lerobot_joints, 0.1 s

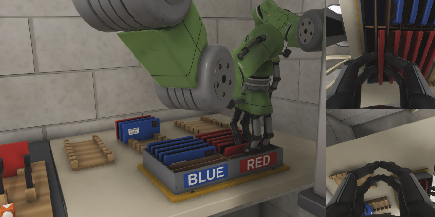R joints 19 -19 90 40 123 144 -63, 472 -334 171, 0 0 -100, -98 22 0, 0, tips 18 -8 144, 18 3 144, -18 5 143, -18 -6 143. L joints -61 -36 71 70 36 -126 -77, 280 -95 73, 15 0 -99, 99 0 15, 12, tips 18 14 146, 18 -14 146, -18 -14 146, -18 14 146. Torso joints 792. Base. Camera -270 391 317, 89 -40 -20, -42 -91 -4
{"right_j1.pos": 19.2, "right_j2.pos": -19.1, "right_j3.pos": 90.3, "right_j4.pos": 39.5, "right_j5.pos": 123.3, "right_j6.pos": 143.7, "right_j7.pos": -63.3, "right_grip.pos": 0, "right_thumb_x.pos": 18.4, "right_thumb_y.pos": -7.7, "right_thumb_z.pos": 143.8, "right_index_x.pos": 18.4, "right_index_y.pos": 3.4, "right_index_z.pos": 143.7, "right_middle_x.pos": -18.4, "right_middle_y.pos": 5.3, "right_middle_z.pos": 143.5, "right_ring_x.pos": -18.4, "right_ring_y.pos": -5.7, "right_ring_z.pos": 143.1, "left_j1.pos": -61.1, "left_j2.pos": -35.7, "left_j3.pos": 71.3, "left_j4.pos": 69.7, "left_j5.pos": 36.4, "left_j6.pos": -125.6, "left_j7.pos": -76.7, "left_grip.pos": 9, "left_thumb_x.pos": 18.3, "left_thumb_y.pos": 14.1, "left_thumb_z.pos": 146.0, "left_index_x.pos": 18.4, "left_index_y.pos": -13.8, "left_index_z.pos": 145.9, "left_middle_x.pos": -18.4, "left_middle_y.pos": -13.7, "left_middle_z.pos": 146.1, "left_ring_x.pos": -18.4, "left_ring_y.pos": 14.2, "left_ring_z.pos": 146.1, "t1.pos": 792.4, "forward.pos": 0.0, "left.pos": 0.0, "turn_left.pos": 0.0}

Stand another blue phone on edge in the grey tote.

{"right_j1.pos": 19.2, "right_j2.pos": -19.1, "right_j3.pos": 90.3, "right_j4.pos": 39.5, "right_j5.pos": 123.3, "right_j6.pos": 143.7, "right_j7.pos": -63.3, "right_grip.pos": 0, "right_thumb_x.pos": 18.4, "right_thumb_y.pos": -10.4, "right_thumb_z.pos": 144.6, "right_index_x.pos": 18.4, "right_index_y.pos": 6.5, "right_index_z.pos": 145.3, "right_middle_x.pos": -18.4, "right_middle_y.pos": 8.1, "right_middle_z.pos": 144.3, "right_ring_x.pos": -18.4, "right_ring_y.pos": -8.5, "right_ring_z.pos": 144.8, "left_j1.pos": -61.0, "left_j2.pos": -35.9, "left_j3.pos": 71.7, "left_j4.pos": 69.7, "left_j5.pos": 36.8, "left_j6.pos": -126.1, "left_j7.pos": -76.5, "left_grip.pos": 10, "left_thumb_x.pos": 18.3, "left_thumb_y.pos": 13.7, "left_thumb_z.pos": 145.8, "left_index_x.pos": 18.4, "left_index_y.pos": -14.3, "left_index_z.pos": 146.1, "left_middle_x.pos": -18.4, "left_middle_y.pos": -14.2, "left_middle_z.pos": 146.3, "left_ring_x.pos": -18.4, "left_ring_y.pos": 14.4, "left_ring_z.pos": 146.3, "t1.pos": 792.4, "forward.pos": 0.0, "left.pos": 0.0, "turn_left.pos": 0.0}
